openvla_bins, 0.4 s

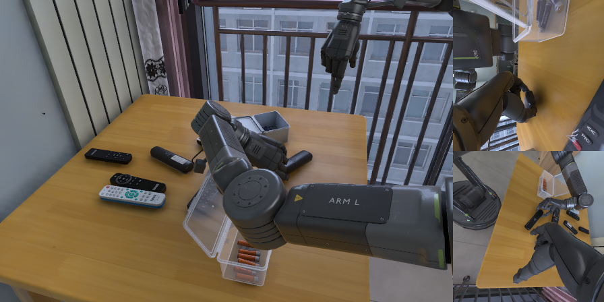R 309 -195 918, 20 66 72, -55 69 -48, 72, tips 15 -12 123, 15 106 124, 6 43 74, -10 40 66, -21 39 60. L 128 53 867, 50 35 79, -69 -39 61, 19, tips 15 -23 124, 15 -68 125, 6 -45 62, -10 -43 56, -22 -42 51. Base. Camera 573, -5 -82 -58

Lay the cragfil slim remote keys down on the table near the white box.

128 128 128 128 128 128 190 128 128 128 128 128 128 128 128 128 128 128 128 128 128 128 128 131 130 128 128 128 10 128 128 128 128 128 128 128 128 128 128 128 128 128 128 128 128 128 128
